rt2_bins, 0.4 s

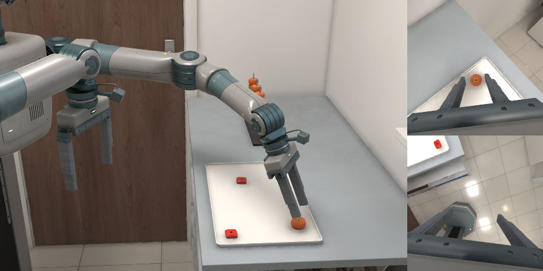R 486 -193 1075, 0 0 -100, 0 -100 0, 128. L 897 158 885, 40 -1 -92, -4 -100 0, 56. Base. Camera 1161 -1058 1644, -37 83 -41, 91 41 0

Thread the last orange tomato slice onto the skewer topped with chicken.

0 128 128 128 128 128 128 0 128 128 128 128 128 128 144 128 128 128
